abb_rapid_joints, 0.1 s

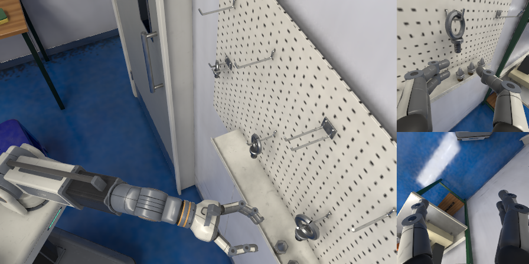R joints 0 113 265 0 -113 -90, 683 -170 1219, 0 0 -100, 0 100 0, 126, tips 0 -75 146, 12 74 147, -12 74 147. L joints -3 116 124 -18 -41 104, 774 186 1381, 96 16 -23, 16 -99 -4, 49, tips 0 34 146, 12 -32 147, -12 -32 147. Torso joints 691. Camera 751 -116 2254, -19 50 -85, 93 36 0
T_ROB_R: MoveAbsJ [0.0,112.7,265.3,0.0,-112.7,-90.0], vmax, fine, tool0;
T_ROB_R: g_MoveTo 126.1;
T_ROB_R: Set_thumb [0.0,-74.9,145.6];
T_ROB_R: Set_index [11.5,73.6,146.7];
T_ROB_R: Set_middle [-11.5,73.6,146.7];
T_ROB_L: MoveAbsJ [-2.7,116.0,123.7,-18.3,-41.1,104.3], vmax, fine, tool0;
T_ROB_L: g_MoveTo 48.8;
T_ROB_L: Set_thumb [0.0,33.6,145.6];
T_ROB_L: Set_index [11.5,-32.2,146.7];
T_ROB_L: Set_middle [-11.5,-32.3,146.6];
Set_torso [690.6];

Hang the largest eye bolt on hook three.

T_ROB_L: MoveAbsJ [-3.0,116.2,120.4,-18.6,-41.5,104.6], vmax, fine, tool0;
T_ROB_L: g_MoveTo 48.6;
T_ROB_L: Set_thumb [0.0,33.6,145.7];
T_ROB_L: Set_index [11.5,-33.2,146.4];
T_ROB_L: Set_middle [-11.5,-31.8,146.5];
